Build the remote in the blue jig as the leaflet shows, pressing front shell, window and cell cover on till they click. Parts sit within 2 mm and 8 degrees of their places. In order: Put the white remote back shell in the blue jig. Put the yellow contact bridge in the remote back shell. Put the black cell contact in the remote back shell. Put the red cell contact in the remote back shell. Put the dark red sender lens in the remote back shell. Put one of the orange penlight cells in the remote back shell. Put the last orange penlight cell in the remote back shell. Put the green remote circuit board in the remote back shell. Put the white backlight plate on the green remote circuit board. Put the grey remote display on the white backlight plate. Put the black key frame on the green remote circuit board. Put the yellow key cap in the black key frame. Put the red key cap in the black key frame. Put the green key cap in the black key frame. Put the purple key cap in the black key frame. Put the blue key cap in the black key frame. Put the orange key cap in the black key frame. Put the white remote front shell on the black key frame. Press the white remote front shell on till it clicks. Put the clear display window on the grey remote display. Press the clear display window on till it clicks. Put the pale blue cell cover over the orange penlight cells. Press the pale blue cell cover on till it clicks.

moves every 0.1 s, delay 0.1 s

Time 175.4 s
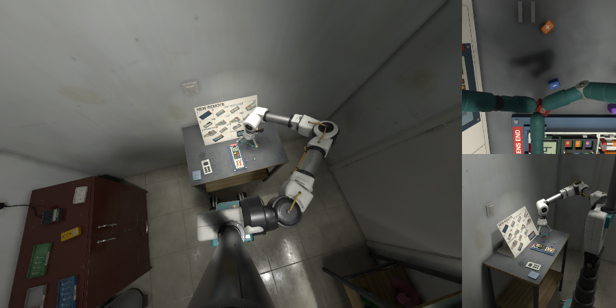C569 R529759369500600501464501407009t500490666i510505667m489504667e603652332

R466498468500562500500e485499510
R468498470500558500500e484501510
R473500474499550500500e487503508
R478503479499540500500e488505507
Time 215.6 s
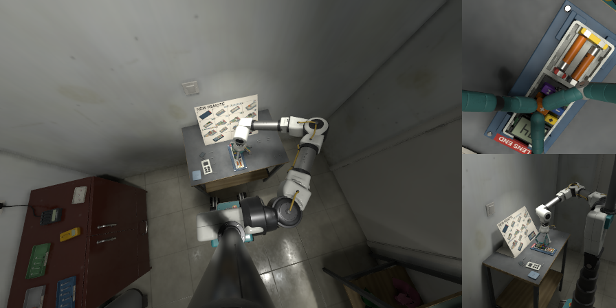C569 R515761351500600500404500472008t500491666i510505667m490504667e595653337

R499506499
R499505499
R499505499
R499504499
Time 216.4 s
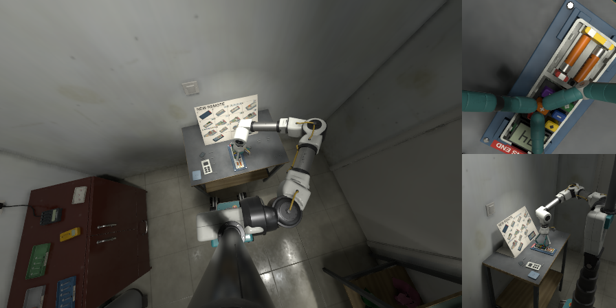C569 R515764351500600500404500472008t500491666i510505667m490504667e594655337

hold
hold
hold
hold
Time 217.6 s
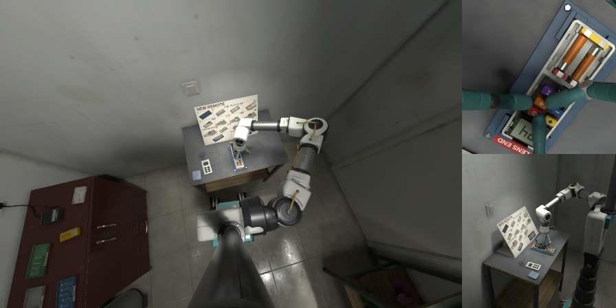C569 R514762351500600500404500472016t500486667i512507667m488507667e595654337

R493491497
R493493497
hold
hold
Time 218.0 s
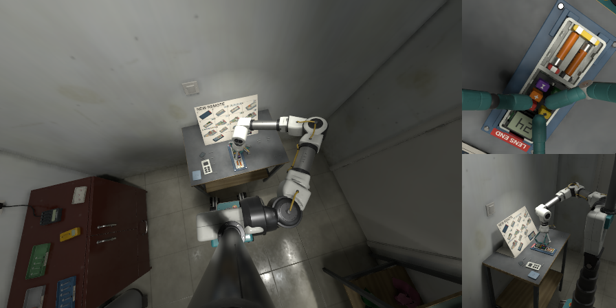C569 R513759350500600500404500472016t500486667i512507667m488507667e594653337

hold
hold
R499492499t500494500i505503500m495503500
R498484499500499500500t500489500i510506500m490506500
R492478496500496500500t500485503i514508503m486508503e500488500
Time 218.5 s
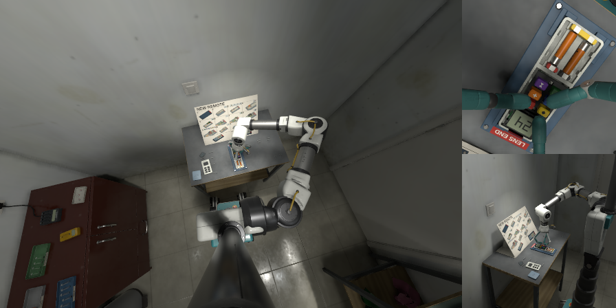C569 R512758350500600500404500472023t500482667i515509667m485509667e594653337

R483477492500491500500t500484518i515508518m485508518e492488504
R466483486500481500500t500488529i510506528m490506528e475491512
R450491480500473500500t500484525i514508525m486508525e460497518
R437497476500465500500t500486512i511507513m489507513e445502522
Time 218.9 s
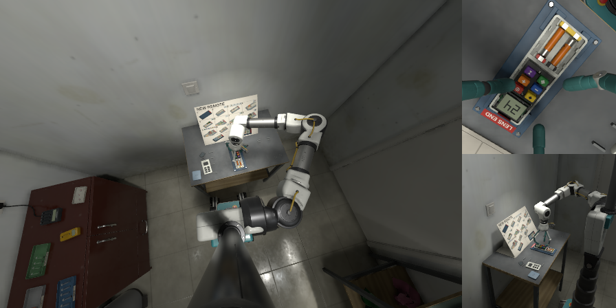C569 R506752348500600500408500460066t500461693i534520692m466520692e590649339

R430500473500462500500t500491503e436503522
R427501471500459500500
R427500471501459500500m499500500
R431500472501461501500
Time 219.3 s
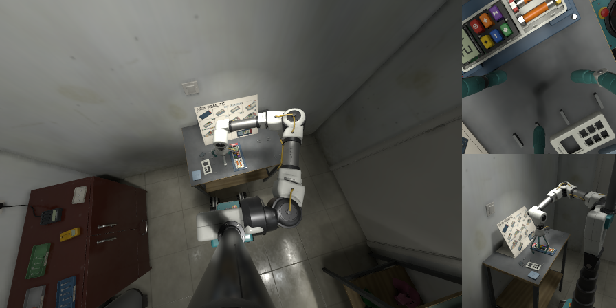C569 R485752340500600500433500426088t500449700i544525700m456526700e571650346

R437500474500465501500
R447500478500471501500
R457500482500476500500
R469500487500483500500
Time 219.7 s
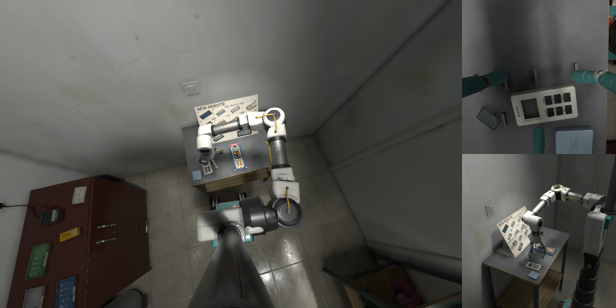C569 R466752332500600500465500406089t500449700i544526700m456525700e550652349

R479500491500488500500
R488499494
R494499497
hold
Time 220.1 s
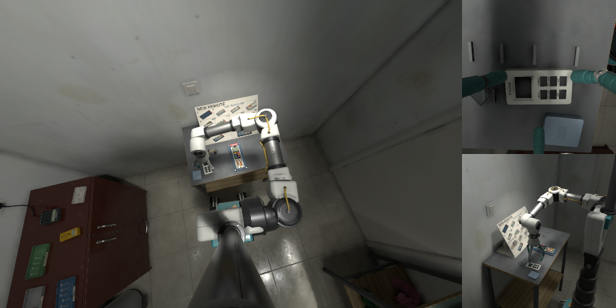C569 R459752330500600500478500403089t500449700i544526700m456525700e542653349

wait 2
R501507499t500498500i502501500m498501500
R503514500
R505522501m499501500e503510500
R505525501501500501500
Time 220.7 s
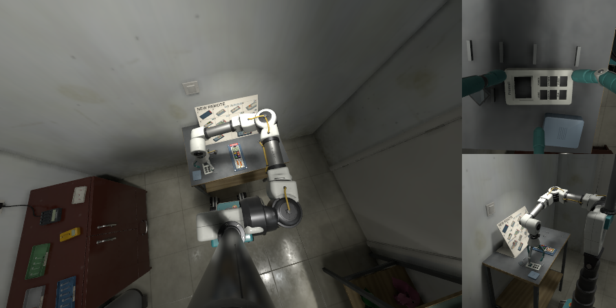C569 R460754330500600500478500402092t500448700i545526700m455526700e542654349

R503524500
R501520499
R500515499
R499511499
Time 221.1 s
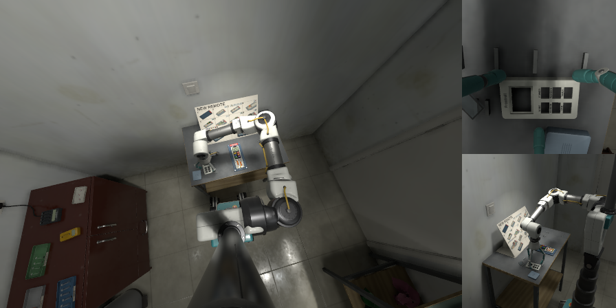C569 R461762330499600500478500402092t500447700i545526700m455526700e542658349

R499506499
hold
hold
hold
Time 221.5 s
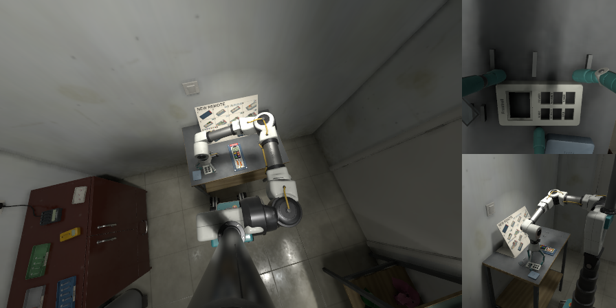C569 R461765330499600500478500402092t500447700i545526700m455526700e542660348

Rt500506500i495497500m511494500
hold
Rt500504500m508495500
Rt500502500i497498500m505496500
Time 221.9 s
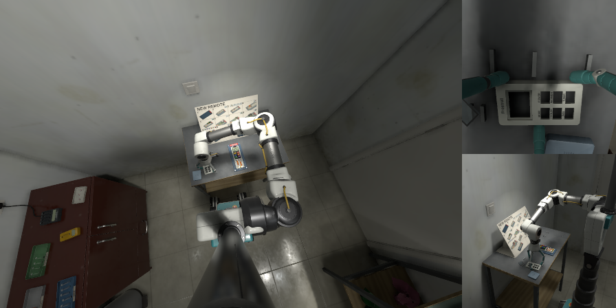C569 R461765330499600500478500402081t500452700i543524700m462522700e542660349

Rt500503499i495498499m508495499
Rt500504499i493498499m510493498
Rt500505499i492498498m513492497
Rt500505500i492499499m515491497
Rt500506500i492500499m517491496
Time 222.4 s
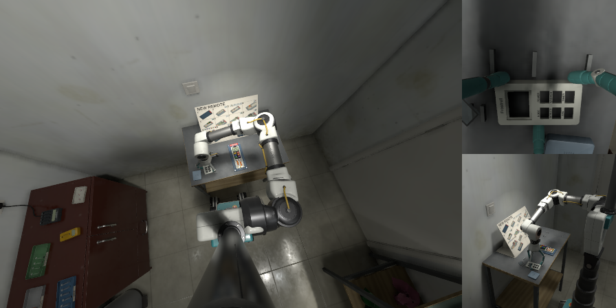C569 R461765330499600500478500402078t500453699i541523699m463521700e542660348

hold
hold
R499492499
R499484499
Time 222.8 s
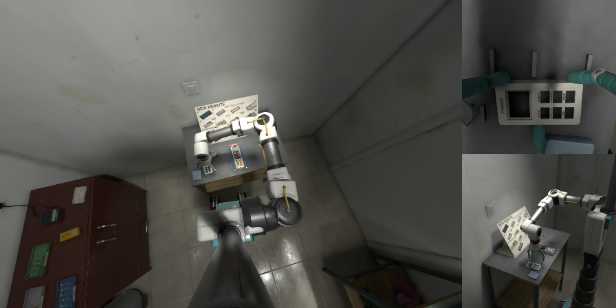C569 R461765330499600500478500402078t500453699i542523699m464521699e542660348

R500475499
R503471501
R519471508
R537473517500501499500
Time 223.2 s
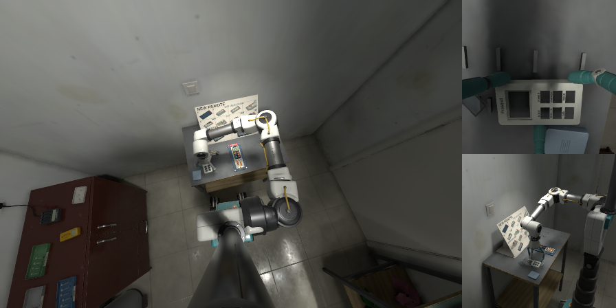C569 R462757331499600501478500402078t500453699i542523699m464521699e545655349

R555481527500502499500
R568490533e573487494
R574496536499503500500
R576498536
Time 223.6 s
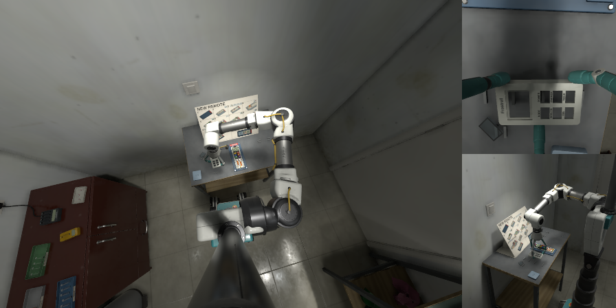C569 R479752339500600501476501403078t500453699i542523699m464521699e560651348

R574498535500503500500
R569499532
R559501528500502499500e552498479
R548503522500502499500
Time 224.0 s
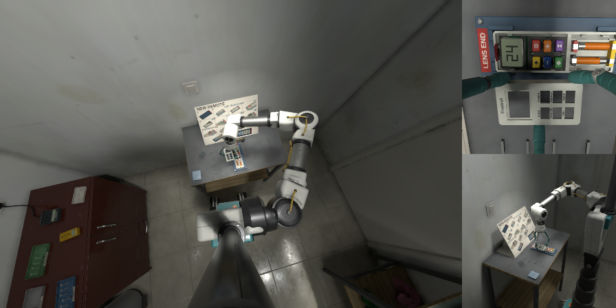C569 R502752351499600500474500404078t500453699i542523699m464521699e583649342

R531506515
R517508508
R507507503
hold
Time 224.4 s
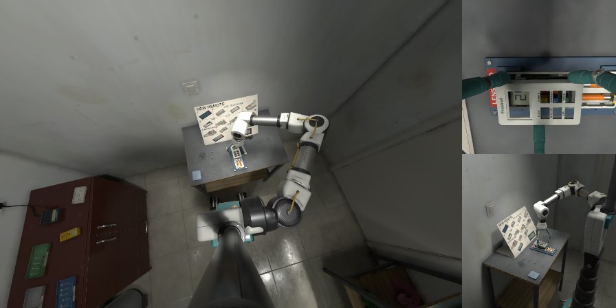C569 R512754356499600500472500404078t500453699i542523699m464521699e593649338

hold
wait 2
R499501499
R499503499
R499505499500501500500
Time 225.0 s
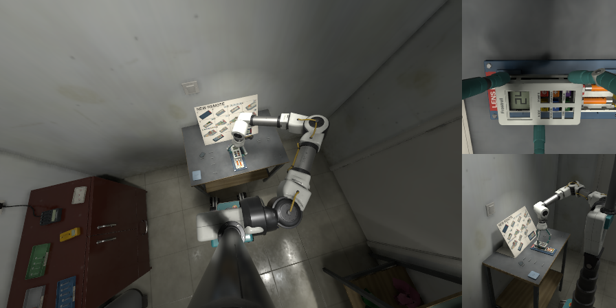C569 R512755356500600500472500404078t500453699i542523699m464521699e593650338

R499506499
R499506499
R499506499
R499505499
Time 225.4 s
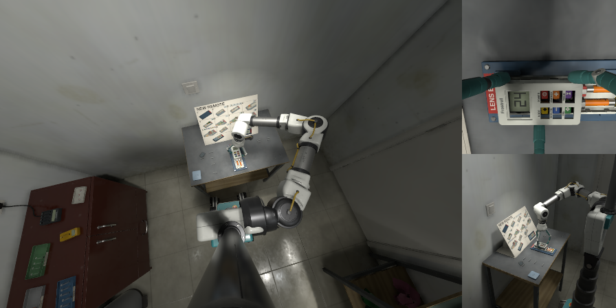C569 R512757356499600500471500404078t500453699i542523699m464521699e593651338

R499504499
R499504499
R499504499
hold
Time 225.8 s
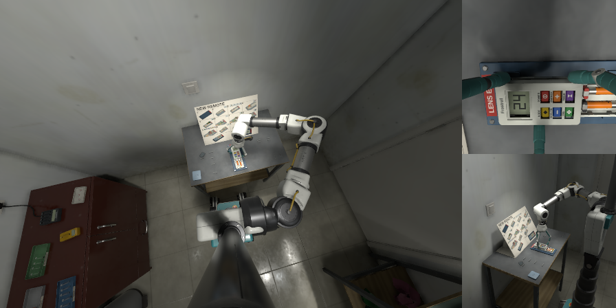C569 R512759356499600500471500404078t500453699i542523699m464521699e592652338

hold
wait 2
Rt500500501i499500500m501499500
R499498499t500501500i500500501m500500501
R499497499t500499500i501501500m499500500
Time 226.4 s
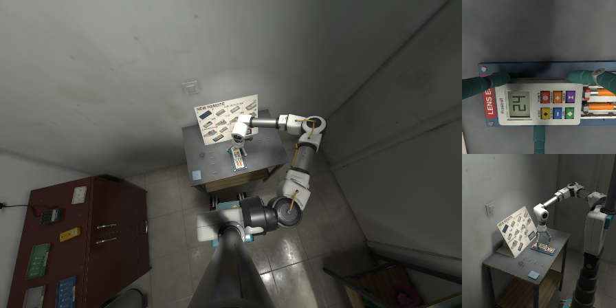C569 R512760356499600500471500404080t500452700i542523699m463522699e592653338

R499497499i501501500m499500500
R499497499t500498500i501501500m499500500
R499496499t500497500i502502500m498501500
R499493499
